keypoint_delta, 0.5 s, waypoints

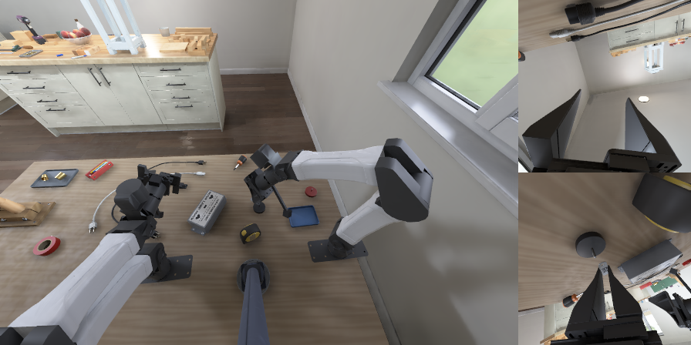R -11 583 335, -55 83 13, -56 -25 -79, 11. L -349 509 398, -4 12 99, -92 -39 1, 75. Camera 640, 0 78 63, 100 0 0

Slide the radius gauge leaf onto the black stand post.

R506511504498499494508504510
